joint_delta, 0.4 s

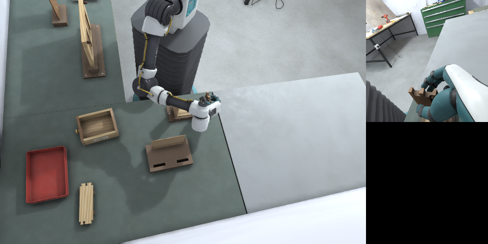R joints 10 38 100 99 -94 -7, 358 -212 925, -57 56 -60, 71 70 -2, 31, tips 15 24 125, 24 69 126, 6 70 126, -10 41 64, -22 40 58. Torso joints 383. Base. Camera 482 -890 2078, -13 39 -91, 83 54 11

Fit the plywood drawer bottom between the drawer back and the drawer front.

R512508496509495506501t500500500i500501500m500500500r500499502l501499502 B500500500
